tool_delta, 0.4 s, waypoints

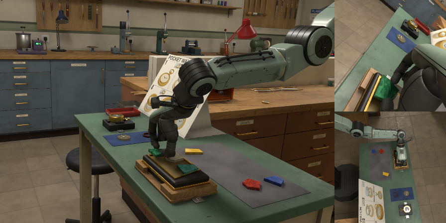R 4 346 861, 0 100 0, -44 0 90, 19, tips 23 30 129, 23 81 131, 8 54 76, -13 51 67. Base. Camera 404, 1 26 97, 100 -6 0

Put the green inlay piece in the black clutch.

R498499501500500499485t500505498i501493497m500500500r500500500 B500500500
